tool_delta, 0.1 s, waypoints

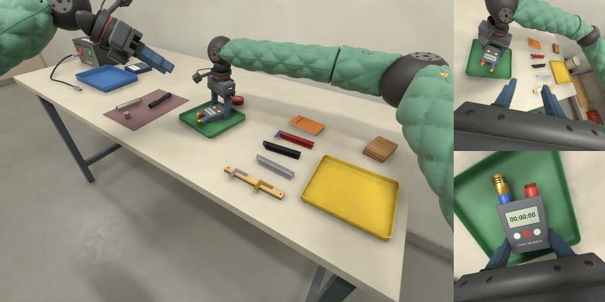R -22 417 734, -3 100 -2, -56 0 83, 70. L -147 187 533, 76 63 18, 47 -34 -81, 50. Camera 438, 0 64 77, 100 0 0

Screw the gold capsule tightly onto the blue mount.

R500500500500500500518 L500500500501500500500
